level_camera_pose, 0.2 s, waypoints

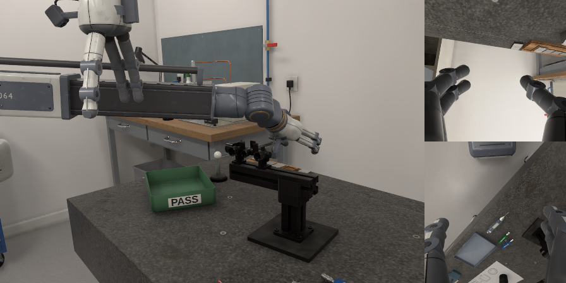R -144 53 501, 0 100 0, 12 0 99, 126, tips 0 -75 146, 12 74 147, -12 74 147. L 224 242 918, 53 56 64, -77 0 63, 70, tips 0 44 146, 12 -43 147, -12 -43 147. Camera 404, -1 24 97, 100 4 0
R464513375500600500512500599126t500500500i500500500m500500500 L556561479553556564423500563070t500500500i500500500m500500500

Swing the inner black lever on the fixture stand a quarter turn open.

L557561479553556563423500564070i500499500m500499500
